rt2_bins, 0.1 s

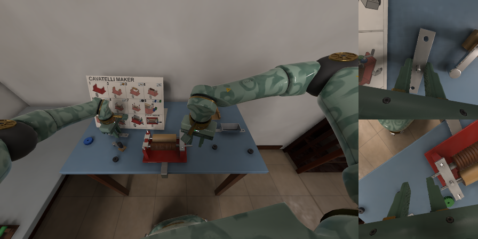R 380 -127 170, -2 0 -100, 50 86 -1, 29. L 604 254 21, 1 0 -100, -95 30 -1, 21. Base. Camera 146 -15 588, 66 -13 -74, -19 -98 0

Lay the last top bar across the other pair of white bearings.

0 128 128 128 128 128 128 188 121 118 140 128 129 105 255 128 128 128
